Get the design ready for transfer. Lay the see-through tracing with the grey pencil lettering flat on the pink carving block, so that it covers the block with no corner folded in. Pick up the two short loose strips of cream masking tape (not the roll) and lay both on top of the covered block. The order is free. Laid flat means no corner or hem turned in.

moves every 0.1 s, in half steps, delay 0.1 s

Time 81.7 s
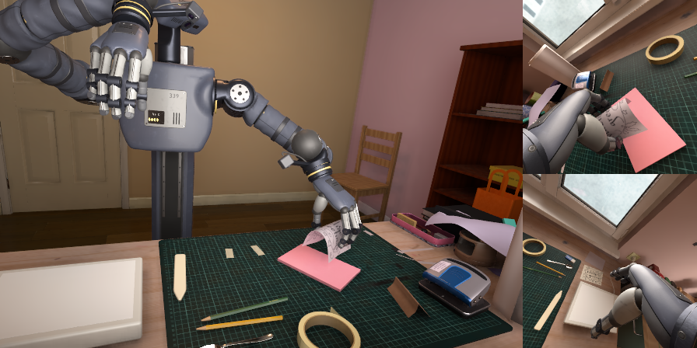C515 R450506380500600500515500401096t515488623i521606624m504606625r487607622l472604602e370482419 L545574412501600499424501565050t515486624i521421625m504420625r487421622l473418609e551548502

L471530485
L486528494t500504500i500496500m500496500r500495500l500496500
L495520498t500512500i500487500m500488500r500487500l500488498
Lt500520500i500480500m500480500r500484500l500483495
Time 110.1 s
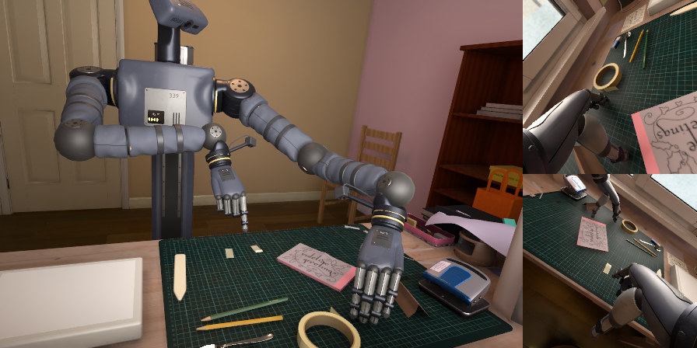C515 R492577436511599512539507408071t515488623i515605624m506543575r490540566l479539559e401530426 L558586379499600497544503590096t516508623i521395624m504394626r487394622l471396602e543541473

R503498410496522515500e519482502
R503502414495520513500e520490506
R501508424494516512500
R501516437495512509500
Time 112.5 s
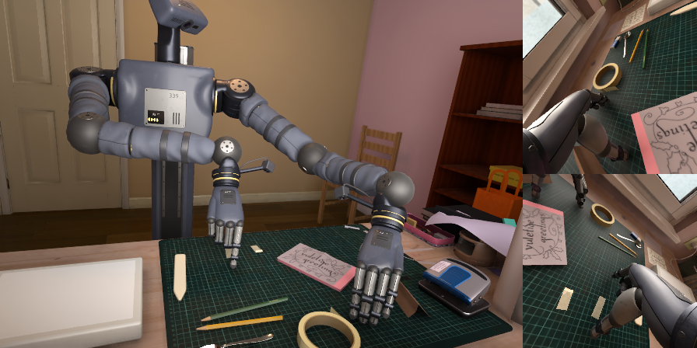C515 R492585409499600507518507402071t515488623i515605624m506543575r490540566l479539559e406529428 L558586379499600498544502590096t515508623i521395624m504394625r487394622l471396602e543541473

R500516500 Lt500499500m500501501
R498512501503502501500
R499512498 Lt501500500
hold
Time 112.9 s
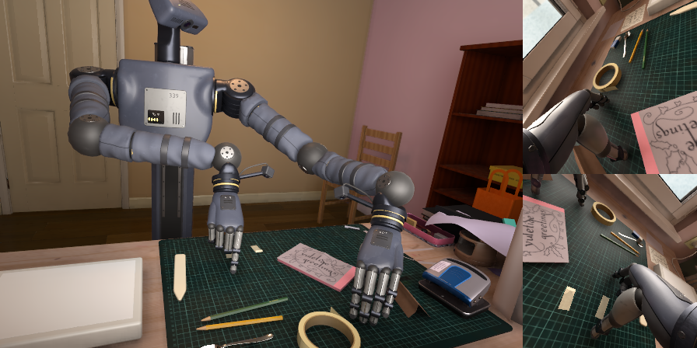C515 R492586409499600505518505402072t515488623i515606623m506543575r490540566l479539559e407529428 L558586379500600498544502590096t515508623i521395624m504393625r487394622l471396602e543541473

hold
Ri502499501
Lm501502501
hold
R488512553
R474512639i502498501e490532507 Lt501500500m501502500
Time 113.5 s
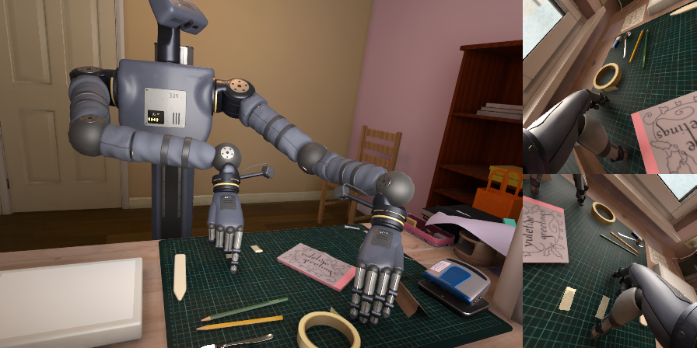C515 R491586413499600505517505402075t515488623i516612621m506543575r490540566l479539559e406530428 L558586379499600498544502590096t516508623i521395624m504394626r487394622l471396602e543541473

R463510700e505544520
R468492669i500489505e517528521
R484462586i500484507e515500508 Lm500501500
R496454520i500489504
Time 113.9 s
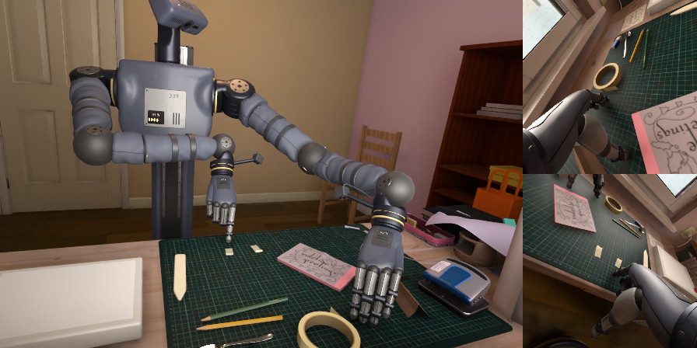C515 R485583444500600505518505402070t515488623i516603625m506543575r490540566l479539559e408535431 L558586379499600498544502590096t516508623i521395624m505394625r487394622l471396602e543541473

R500474500i499500500
Ri499504498 Lm499501501
Ri499505498
hold
hold
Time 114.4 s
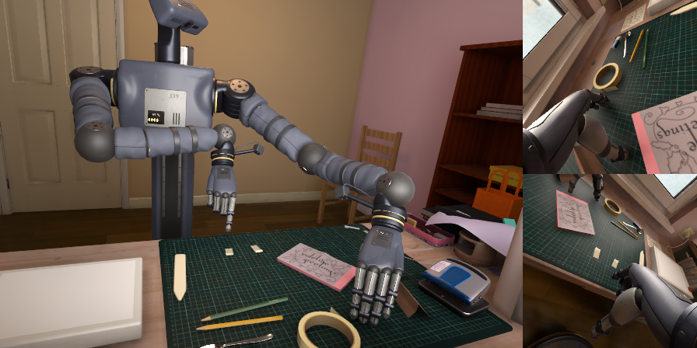C515 R485580445499600507518507402070t515488623i515602625m506543575r490540566l479539559e408533430 L558586379499600498545502590096t516508623i521395624m504394625r487394622l471396602e543541473

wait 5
Lt500500499
hold
Lt500499500m499500500
hold
hold
hold
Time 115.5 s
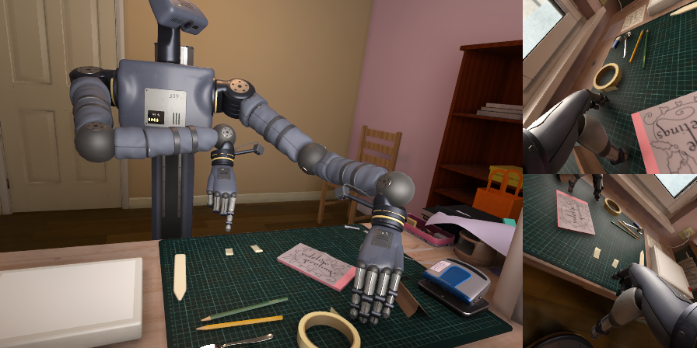C515 R485580445499600507518507402070t515488623i515602625m506543575r490540566l479539559e408533430 L558586379499600498545502590096t516508623i521395624m504394625r487394622l471396602e543541473

hold
hold
hold
hold
hold
hold
Lm499500501
hold
hold
hold
hold
hold
hold
hold
hold
hold
hold
Lm500499500
hold
hold
hold
hold
hold
Lm499500500
hold
hold
Lm499499500
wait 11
Lm500500499
Lm500501500
Lm500501500
Lm500500501
hold
hold
hold
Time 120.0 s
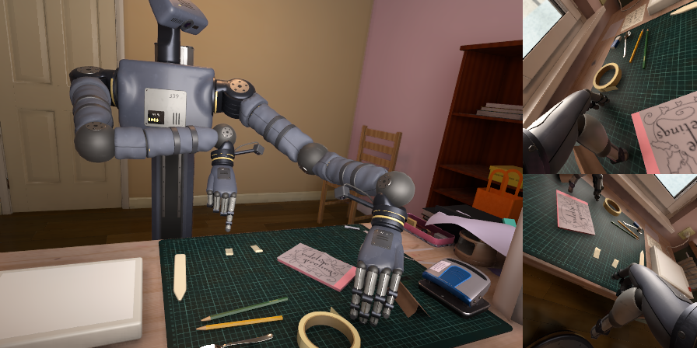C515 R485580445499600507518507402070t515488623i515602625m506543575r490540566l479539559e408533430 L558586379499600498544502590096t516508623i521395624m504393625r487394622l471396602e543541473

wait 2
R496478495 L499496503t499499501
R489456490e491464482 L499484503
R473442480e478438468 L499474503t499501500
R456440473e461426461 L495468504t500504500
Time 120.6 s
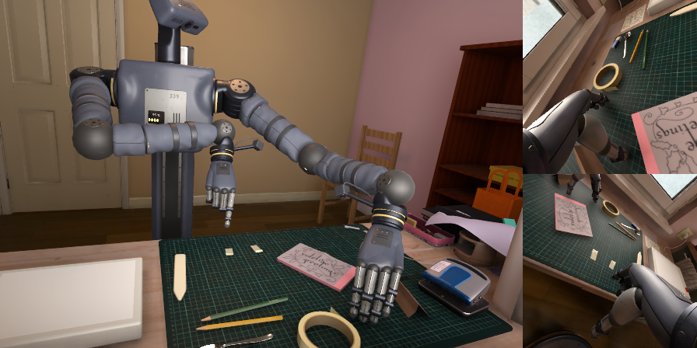C515 R483574443499600507518507402070t515488623i515602625m506543575r490540566l479539559e406526427 L558584379500600499544501590096t515508624i521395624m504393625r487394622l471396602e544540474

R443442465e445426460 L492470506500496500500t500504499
R436446460e433430463 L490474507500492500500
R430452456e425432469 L491476509503486501500t500501500
R426458453 L489474510503484501500t500501500
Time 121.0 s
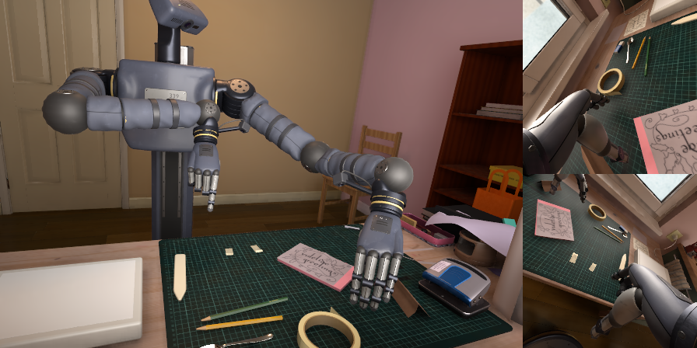C515 R470561435499600507518507402070t515488623i515602625m506543575r490540566l479539559e392510419 L556578381500600499540501592096t515511623i521395624m504393625r487394622l471396602e547540477

R424462452e411456481 L488476512500484500500
R424466452e407464487 L486478513500484500500e510504515
R426468452 L485480516502484499500e514500524
R423470451 L485480516502484499500e518496527
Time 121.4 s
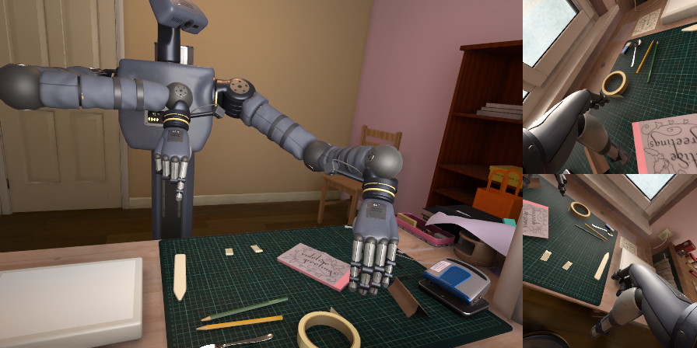C515 R454553425499600507518507402070t515488623i515602625m506543575r490540566l479539559e372503416 L554573383500600500529500596096t515512623i521395624m504393625r487394622l471396602e549540482

R421472452 L484484517500484500500
R423474451 L482484518500484500500
R423476451 L482486518500484500500
R424478452 L484490517501486502500
